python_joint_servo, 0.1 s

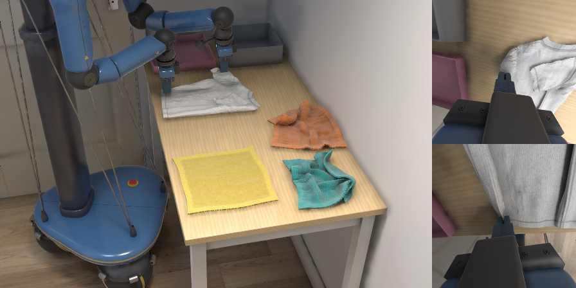R joints -47 -7 106 10 -92 34, 278 58 32, -5 20 -98, 25 -95 -21, 4. L joints -18 11 94 -12 -108 28, 479 137 83, 0 22 -98, 25 -95 -21, 2. Torso joints 721. Base. Camera 620 -1685 1093, -8 80 -60, 100 9 0
right.servo_j([-0.828, -0.127, 1.843, 0.175, -1.600, 0.587])
right.gripper.move(0.004)
left.servo_j([-0.306, 0.184, 1.645, -0.217, -1.892, 0.494])
left.gripper.move(0.002)
torso.move(0.721)
base.move(0.000, 0.000, 0.000)

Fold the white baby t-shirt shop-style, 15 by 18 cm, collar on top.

right.servo_j([-0.776, -0.156, 1.868, 0.232, -1.572, 0.544])
right.gripper.move(0.005)
left.servo_j([-0.380, 0.239, 1.587, -0.271, -1.928, 0.548])
left.gripper.move(0.004)
